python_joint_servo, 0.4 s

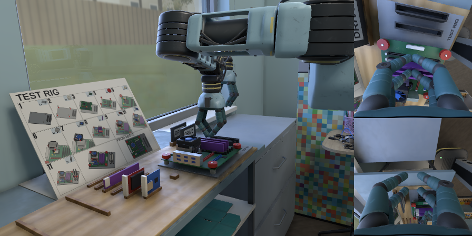R joints 99 59 -103 95 -80 80 35, 501 -280 135, 0 13 -99, -100 2 0, 17, tips 19 -17 131, 19 16 132, -19 17 131, -19 -17 131. L joints 94 11 -104 92 -89 77 -89, 427 -26 85, 2 1 -100, -98 -17 -2, 0, tips 19 5 130, 19 -8 130, -19 -9 130, -19 4 130. Torso joints 678. Base. Camera -5 783 342, 56 -80 -22, -82 -56 -5
right.servo_j([1.722, 1.034, -1.797, 1.651, -1.391, 1.391, 0.614])
right.gripper.move(0.017)
right.move_thumb(0.019, -0.017, 0.131)
right.move_index(0.019, 0.016, 0.132)
right.move_middle(-0.019, 0.017, 0.131)
right.move_ring(-0.019, -0.017, 0.131)
left.servo_j([1.632, 0.191, -1.817, 1.614, -1.545, 1.335, -1.553])
left.gripper.move(0.000)
left.move_thumb(0.019, 0.005, 0.130)
left.move_index(0.019, -0.008, 0.130)
left.move_middle(-0.019, -0.009, 0.130)
left.move_ring(-0.019, 0.004, 0.130)
torso.move(0.678)
base.move(0.000, 0.000, 0.000)

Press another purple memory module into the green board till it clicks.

right.move_thumb(0.018, -0.016, 0.131)
right.move_index(0.019, 0.016, 0.131)
right.move_middle(-0.019, 0.018, 0.131)
left.servo_j([1.619, 0.192, -1.804, 1.591, -1.519, 1.344, -1.734])
left.move_thumb(0.019, 0.003, 0.129)
left.move_index(0.019, -0.005, 0.129)
left.move_middle(-0.019, -0.007, 0.129)
left.move_ring(-0.019, 0.002, 0.128)
